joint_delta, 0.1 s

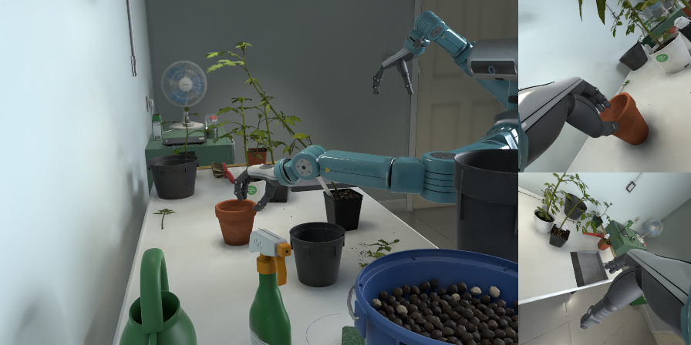R joints 153 7 -81 78 -87 101 -108, 539 15 352, 0 0 -100, 100 0 0, 96, tips 15 -12 123, 21 106 124, 4 106 125. L joints 83 89 -58 80 96 -27 -8, 643 612 121, 47 4 -88, -88 -8 -47, 33, tips 15 -23 125, 21 -70 126, 4 -71 125. Torso joints 80. Camera -123 1473 484, 63 -74 -24, -77 -64 -4

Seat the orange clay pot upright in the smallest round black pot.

L479500488498517532487489t500494500i500506500m500505501
